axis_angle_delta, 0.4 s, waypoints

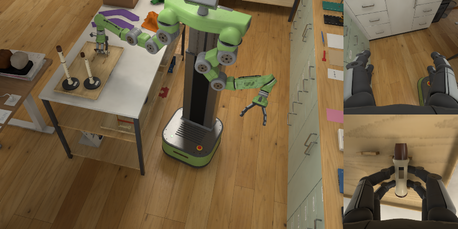R 73 -769 33, 19 4 -98, -95 -23 -19, 19, tips 18 -16 144, 18 19 145, -18 19 145, -18 -18 144. L 204 462 81, 77 -1 -64, -4 -100 -3, 126, tips 18 74 147, 18 -74 147, -18 -74 147, -18 74 147. Base. Camera 1514 566 1607, -56 -29 -78, -46 89 1

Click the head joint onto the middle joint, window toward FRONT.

right position: 6.8 2.9 9.9; rotation: -0.99 -0.16 -0.07 27.0; gripper: 0.5; thumb: 0.0 4.0 -2.9; index: 0.0 -5.5 -4.8; middle: 0.0 -5.5 -4.8; ring: 0.0 5.3 -4.5
left position: 0.0 0.0 0.0; rotation: -0.84 0.55 -0.02 0.1
base: 0.0 0.0 0.0
